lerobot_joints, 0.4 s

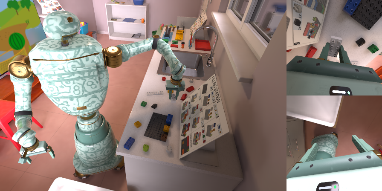R joints 10 21 -15 117 142 149 143, 362 -241 335, 0 0 -100, 0 -100 0, 110. L joints 84 114 -87 112 120 -95 9, 245 580 511, 0 0 -100, -31 -95 0, 31. Torso joints 348. Base. Camera 965 169 1196, -74 21 -64, 27 96 1
{"right_j1.pos": 9.9, "right_j2.pos": 20.7, "right_j3.pos": -15.2, "right_j4.pos": 117.0, "right_j5.pos": 141.7, "right_j6.pos": 149.0, "right_j7.pos": 143.3, "right_grip.pos": 100, "left_j1.pos": 83.5, "left_j2.pos": 114.0, "left_j3.pos": -87.3, "left_j4.pos": 111.6, "left_j5.pos": 120.2, "left_j6.pos": -95.2, "left_j7.pos": 8.5, "left_grip.pos": 28, "t1.pos": 347.5, "forward.pos": 0.0, "left.pos": 0.0, "turn_left.pos": 0.0}

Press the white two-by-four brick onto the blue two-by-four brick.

{"right_j1.pos": 9.7, "right_j2.pos": 20.3, "right_j3.pos": -15.0, "right_j4.pos": 116.6, "right_j5.pos": 141.8, "right_j6.pos": 148.5, "right_j7.pos": 143.3, "right_grip.pos": 100, "left_j1.pos": 83.3, "left_j2.pos": 97.9, "left_j3.pos": -83.7, "left_j4.pos": 108.7, "left_j5.pos": 120.0, "left_j6.pos": -99.6, "left_j7.pos": 10.8, "left_grip.pos": 19, "t1.pos": 349.1, "forward.pos": 0.0, "left.pos": -0.1, "turn_left.pos": 0.0}
